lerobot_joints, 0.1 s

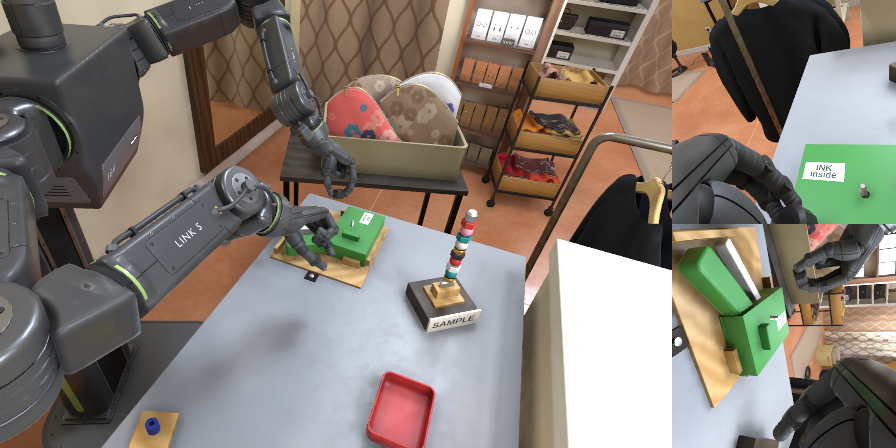R joints 91 69 -97 136 41 -50 5, 486 -191 124, 59 -27 -76, 42 91 0, 12, tips 13 22 104, 13 56 105, 5 37 63, -8 34 55, -18 32 50. L joints 114 31 -126 115 56 -50 121, 525 51 87, 1 -35 -94, -98 -21 7, 18, tips 13 -25 104, 20 -56 105, 6 -54 105, -8 -36 47, -18 -35 43. Torso joints 657. Base. Camera 439 -676 585, 9 77 -63, 100 -6 8
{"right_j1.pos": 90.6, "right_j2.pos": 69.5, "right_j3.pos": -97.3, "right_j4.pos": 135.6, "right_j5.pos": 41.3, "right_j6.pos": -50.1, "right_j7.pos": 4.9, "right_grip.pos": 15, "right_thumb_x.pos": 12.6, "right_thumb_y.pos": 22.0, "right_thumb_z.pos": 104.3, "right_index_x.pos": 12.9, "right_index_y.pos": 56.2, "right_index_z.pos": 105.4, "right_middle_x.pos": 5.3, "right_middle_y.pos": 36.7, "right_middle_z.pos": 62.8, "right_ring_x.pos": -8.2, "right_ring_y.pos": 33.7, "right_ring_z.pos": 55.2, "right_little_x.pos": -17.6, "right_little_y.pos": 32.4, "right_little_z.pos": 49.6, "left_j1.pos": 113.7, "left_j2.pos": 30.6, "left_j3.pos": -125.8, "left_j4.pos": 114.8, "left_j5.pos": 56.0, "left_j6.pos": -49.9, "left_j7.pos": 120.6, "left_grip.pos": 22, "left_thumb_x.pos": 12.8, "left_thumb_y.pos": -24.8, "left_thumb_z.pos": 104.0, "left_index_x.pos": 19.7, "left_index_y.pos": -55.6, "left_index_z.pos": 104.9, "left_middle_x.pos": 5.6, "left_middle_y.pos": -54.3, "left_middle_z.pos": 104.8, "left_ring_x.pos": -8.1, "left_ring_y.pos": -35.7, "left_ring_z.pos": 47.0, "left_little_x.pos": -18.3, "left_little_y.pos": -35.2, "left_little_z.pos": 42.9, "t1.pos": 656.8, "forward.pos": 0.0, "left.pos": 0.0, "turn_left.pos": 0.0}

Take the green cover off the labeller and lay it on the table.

{"right_j1.pos": 88.9, "right_j2.pos": 56.7, "right_j3.pos": -96.2, "right_j4.pos": 130.7, "right_j5.pos": 37.1, "right_j6.pos": -55.8, "right_j7.pos": 12.2, "right_grip.pos": 15, "right_thumb_x.pos": 12.5, "right_thumb_y.pos": 22.4, "right_thumb_z.pos": 104.4, "right_index_x.pos": 12.7, "right_index_y.pos": 56.8, "right_index_z.pos": 105.2, "right_middle_x.pos": 5.5, "right_middle_y.pos": 36.7, "right_middle_z.pos": 62.3, "right_ring_x.pos": -8.7, "right_ring_y.pos": 33.9, "right_ring_z.pos": 55.6, "right_little_x.pos": -17.3, "right_little_y.pos": 32.5, "right_little_z.pos": 49.6, "left_j1.pos": 110.4, "left_j2.pos": 42.9, "left_j3.pos": -125.6, "left_j4.pos": 118.6, "left_j5.pos": 49.4, "left_j6.pos": -37.5, "left_j7.pos": 112.5, "left_grip.pos": 3, "left_thumb_x.pos": 15.1, "left_thumb_y.pos": -42.1, "left_thumb_z.pos": 98.1, "left_index_x.pos": 18.5, "left_index_y.pos": -46.4, "left_index_z.pos": 102.1, "left_middle_x.pos": 5.4, "left_middle_y.pos": -47.9, "left_middle_z.pos": 102.1, "left_ring_x.pos": -8.1, "left_ring_y.pos": -35.8, "left_ring_z.pos": 46.8, "left_little_x.pos": -17.8, "left_little_y.pos": -34.4, "left_little_z.pos": 43.4, "t1.pos": 657.4, "forward.pos": 0.0, "left.pos": 0.0, "turn_left.pos": 0.0}
